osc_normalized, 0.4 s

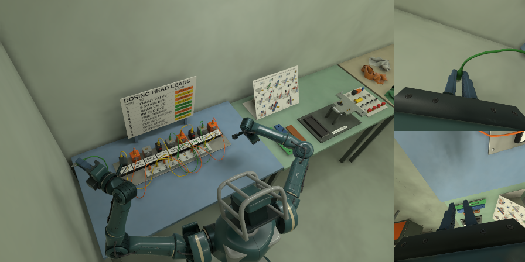R 491 -309 209, 6 -42 -91, 99 12 1, 20. L 349 556 610, 81 58 -7, -3 -9 -100, 13. Base. Camera -259 411 1451, 57 -27 -77, -35 -93 7

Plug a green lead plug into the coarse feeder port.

[0.000, 0.000, 0.000, 0.000, 0.000, 0.000, 0.64, 0.062, -0.586, -0.078, -0.235, 0.019, -0.071, 0.81, 0.000, 0.000, 0.000]
